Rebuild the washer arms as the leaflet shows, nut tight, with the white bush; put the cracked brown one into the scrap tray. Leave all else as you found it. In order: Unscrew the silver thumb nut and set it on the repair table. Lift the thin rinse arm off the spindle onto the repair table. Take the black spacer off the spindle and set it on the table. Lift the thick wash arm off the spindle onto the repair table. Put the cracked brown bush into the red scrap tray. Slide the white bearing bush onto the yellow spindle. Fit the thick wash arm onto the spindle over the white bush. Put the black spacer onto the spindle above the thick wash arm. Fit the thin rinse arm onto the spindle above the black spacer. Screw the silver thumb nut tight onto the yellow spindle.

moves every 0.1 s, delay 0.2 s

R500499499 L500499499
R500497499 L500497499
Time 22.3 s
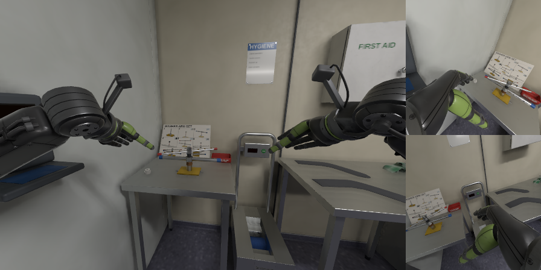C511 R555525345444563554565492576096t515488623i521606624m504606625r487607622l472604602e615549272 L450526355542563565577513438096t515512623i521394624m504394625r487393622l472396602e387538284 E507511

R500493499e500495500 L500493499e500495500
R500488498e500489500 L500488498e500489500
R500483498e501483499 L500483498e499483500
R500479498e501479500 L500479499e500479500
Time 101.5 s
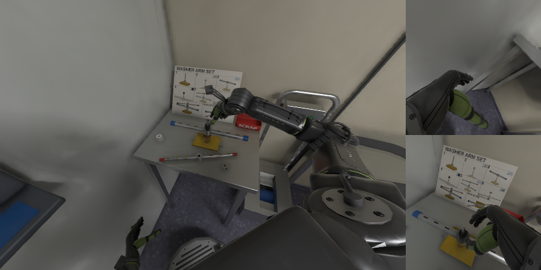C545 R510598374459591509522500598037t515521624i524573625m506573626r490540566l479539560e593574316 L439680285548540578588477458096t515512623i521394624m504394625r487393622l472396602e448621171 E476545

hold
hold
R499499499
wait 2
R495505500
R492512500
R491517500
R492516501t500504501i500496501m500495500
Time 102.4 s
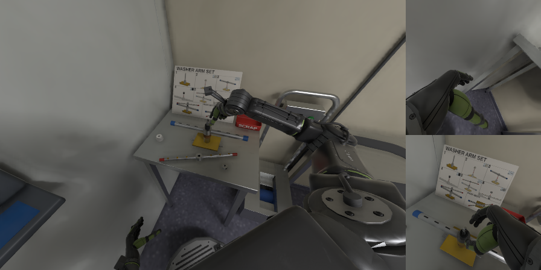C545 R509600374459591509522500598037t515521624i524573625m506573626r490540566l479539560e593574317 L439680285548540578588477458096t515512623i521394624m504394625r487393622l472396602e448621171 E476545

R492515501500499500500
R493512501t500504500i500495500m500494500
R496507500t500506500i500493500m500494500
Ri500493500m500494500
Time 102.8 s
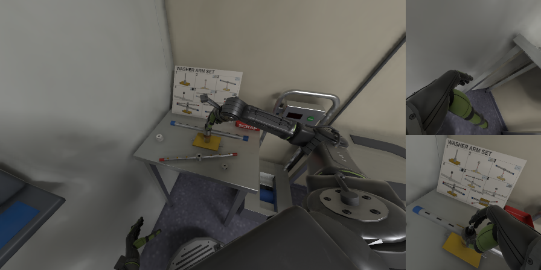C545 R506607375459591509521500598030t515524625i524570626m506568626r490540566l479539560e590578317 L439680285548540578588477458096t515512623i521394624m504394625r487393622l472396602e448621171 E476545

Rt500504500i500494500m500495500
Rt500500499i500493500m500499500
Rt500503499i500497499m500498499
Rt500508498i499496498m500496498r500500499l500500499
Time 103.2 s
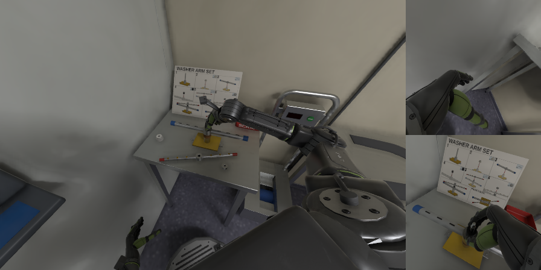C545 R505608375459591509521500598021t515527625i524563626m507564626r490540566l479539560e590579317 L439680285548540578588477458096t515512623i521394624m504394625r487393622l472396602e448621171 E476545

R499499498t501513497i498495497m499494497r500500497l500500497
R499492498t502515497i498493498m499493498e500494502
R499483499t501513497r500500497l501500497
R499474499i499492498r500500497l501501498
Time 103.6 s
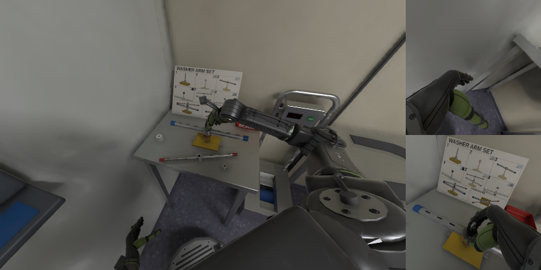C545 R505608375459591509521500598019t515529624i524563625m506563625r490540564l479539558e590579317 L439680285548540578588477458096t515512623i521394624m504394625r487393622l472396602e448621171 E476545

R499470499t501508498i499494498m500495498l501501498
R499468499r500500497l500500498
R498471499l500500498
R491479497r500501497l500500498
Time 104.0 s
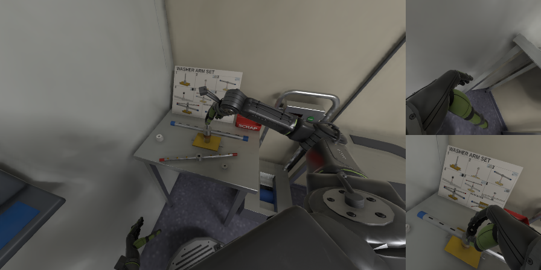C545 R505598375459591509521500598019t515529624i524562626m506563626r490540561l479540555e589575319 L439680285548540578588477458096t515512623i521394624m504394625r487393622l472396602e448621171 E476545

R483490496500501499500
R471506493500502499500t501510498i500495499l500501498
R462519491
R458528490501502500500r499501499l500501498e467517509
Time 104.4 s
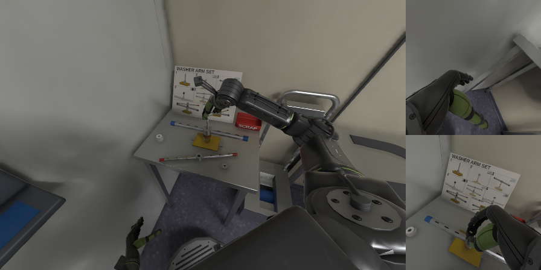C545 R500591374459591509522500597019t515528624i523562625m506563625r490541558l479540553e584574322 L439680285548540578588477458096t515512623i521394624m504394625r487393622l472396602e448621171 E476545

R459533490501503500500e467518506
R462536490500503500500e467520503
R464539489500503500500r500501499e468522499
R468541490e471522496
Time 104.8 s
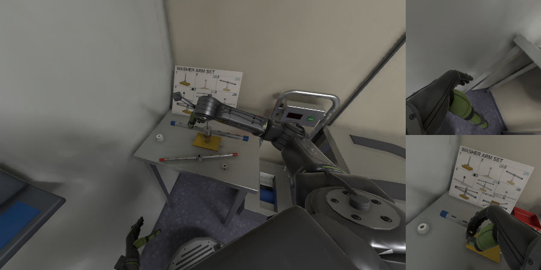C545 R483604370459591511525500597019t515528625i524562626m506563625r490541557l478541551e571581326 L439680285548540578588477458096t515512623i521394624m504394625r487393622l472396602e448621171 E476545

R471542492501502500500e474522494
R479541494e480520493
R486537495500502500500e487516492
R494529497t501511497i498494498m500495498r500501499
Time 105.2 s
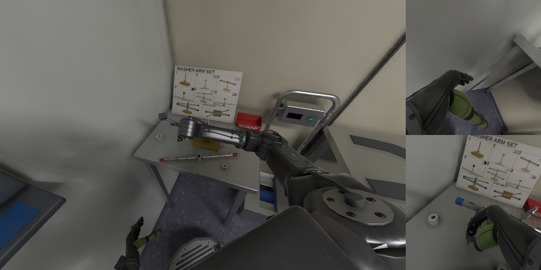C545 R470622367460591512529500596019t515528625i524562626m506563625r490542556l478541551e558590325 L439680285548540578588477458096t515512623i521394624m504394625r487393622l472396602e448621171 E476545

R499519499t500507498i499496499m500497499
R501510500t500502500i500499500m500499500r500501500
R500503499t500499500i501501500m500501500r500499500
R500500499t500497500i500503500m500503500
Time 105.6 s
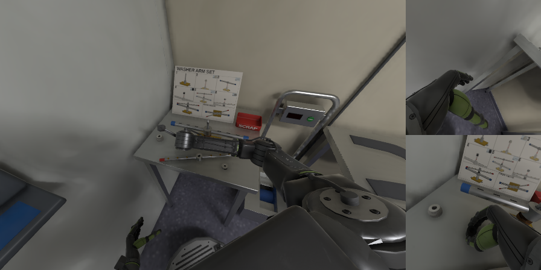C545 R467634366460591513530500595019t515528625i524562626m506563625r490543556l478541551e554596322 L439680285548540578588477458096t515512623i521394624m504394625r487393622l472396602e448621171 E476545

Rt500495500i500505500m500505500
Rt500491500i500511500m500510500r500499504l500499504
Rt500495500i500509500m500507500l500499503
Ri500505500r500499507l501498506
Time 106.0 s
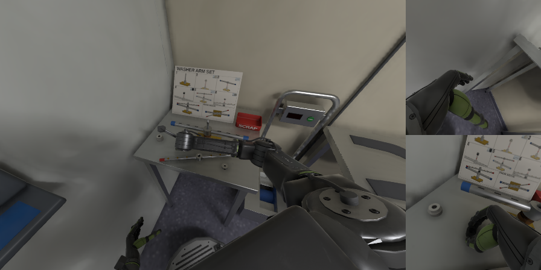C545 R467635366460591513530500595027t515524625i524566626m506567626r490542556l478541551e554596322 L439680285548540578588477458096t515512623i521394624m504394625r487393622l472396602e448621171 E476545

Rl500499503
R501499500r500499504l500500503
Rr500500502l500500502
Rt500501500r500500502l501499502
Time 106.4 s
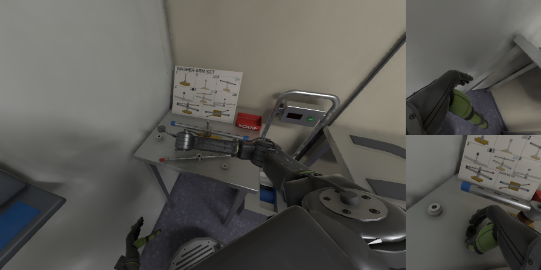C545 R467635366460591513530500595038t515520625i524573626m506573626r490540563l478539557e554596322 L439680285548540578588477458096t515512623i521394624m504394625r487393622l472396602e448621171 E476545

R501499499r500500502l501499502
hold
hold
R505489497t500490500i499509500m500510500
R511479493
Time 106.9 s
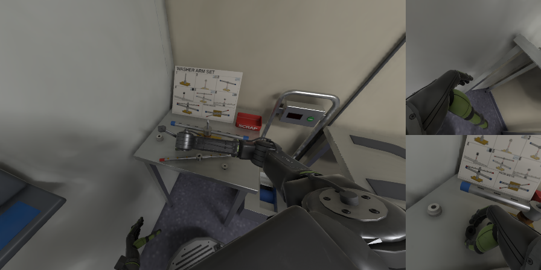C545 R468635366460591513530500595037t515521625i524573626m506573626r490540566l479539559e554596322 L439680285548540578588477458096t515512623i521394624m504394625r487393622l472396602e448621171 E476545

R519474486500499501500
R526473478500498501500i500503499e528490501
R531473474500498500500e533488500
R534472474500497500500
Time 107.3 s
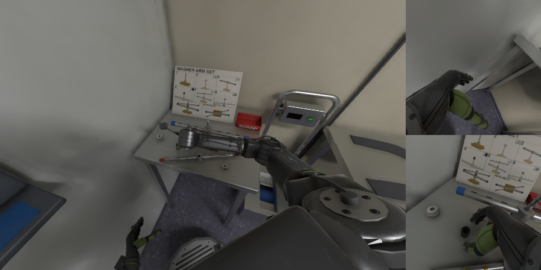C545 R472628363459591513530500596055t515512625i523581626m506582626r490540566l479539559e559594322 L439680285548540578588477458096t515512623i521394624m504394625r487393622l472396602e448621171 E476545

R536471477
R537471481499497500500
R538470488499497500500
R539469496500497500500
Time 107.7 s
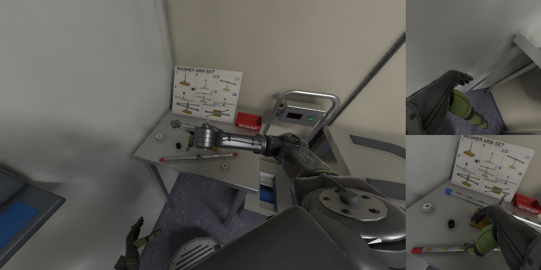C545 R486616353459590512526499596056t515511625i524582625m506583626r490540566l479539559e574589321 L439680285548540578588477458096t515512623i521394624m504394625r487393622l472396602e448621171 E476545

R539470508500497500500
R536473519499497501500e540467484
R529480531499497501500e530472486
R522488540500497500500
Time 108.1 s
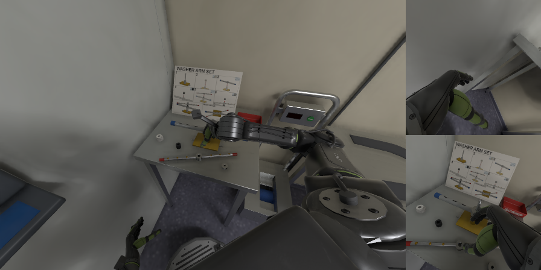C545 R503603351458590510522499598057t515511625i524582625m506583626r490540566l479539559e591578316 L439680285548540578588477458096t515512623i521394624m504394625r487393622l472396602e448621171 E476545

R511500543
R502511540500499501500
R495517527500499501500
R492518513501499500500
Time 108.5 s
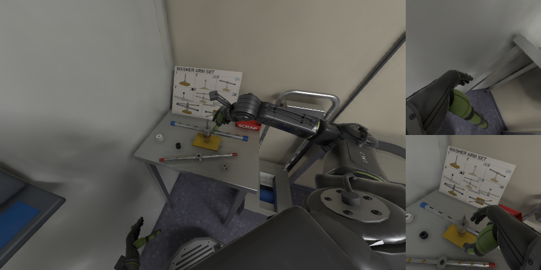C545 R512598366458590508518500598057t515511625i524582625m506583626r490540566l479539559e599571313 L438680285548540578588477458096t515512623i521394624m504394625r487393622l472396602e447621171 E476545

R493511504
R497504500
hold
hold
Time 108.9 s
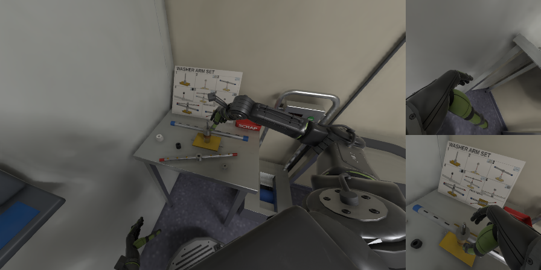C545 R511605374457590507516500599057t515511625i524582625m506583626r490540566l479539559e596574314 L439680285548540578588477458096t515512623i521394624m504394625r487393622l472396602e448621171 E476545

hold
hold
hold
R498499499
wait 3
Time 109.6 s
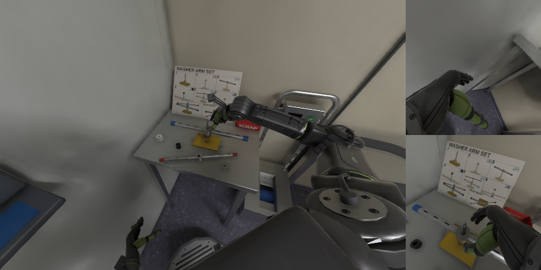C545 R510605374457590507517500599057t515511625i524582625m506583626r490540566l479539559e596575314 L439680285548540578588477458096t515512623i521394624m504394625r487393622l472396602e448621171 E476545

R496505500
R492512500
R490517500
R491517501t500506500i500495501m500495500
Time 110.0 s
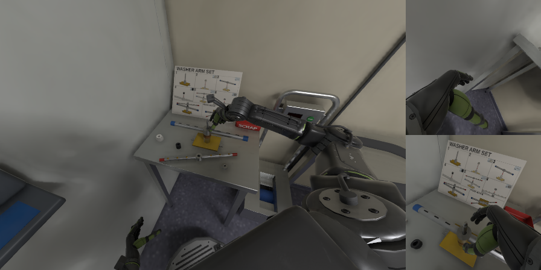C545 R509607374457590507517500599057t515511625i524582625m506583626r490540566l479539559e595575314 L439680285548540578588477458096t515512623i521394624m504394625r487393622l472396602e448621171 E476545

R492515501
R493512500i500495500m500495500
Rt500504500i500494500m500494500
R498501499t500504500i500494500m500494500
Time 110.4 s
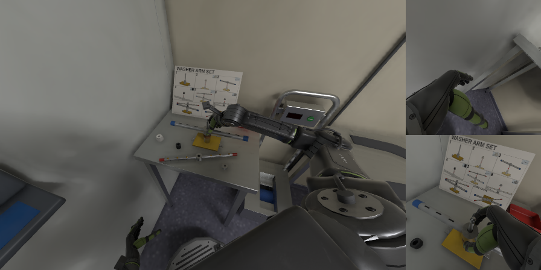C545 R506614375457590507517500599048t515516625i524578626m506578626r490540566l479539559e592579315 L439680285548540578588477458096t515512623i521394624m504394625r487393622l472396602e448621171 E476545

R500499500t500504500i500494500m500494500
Rt500505500i500499500m500500499
Rt500507499i500495499m500496499
Rt502520495i499489497m500490496r500500498l500501498
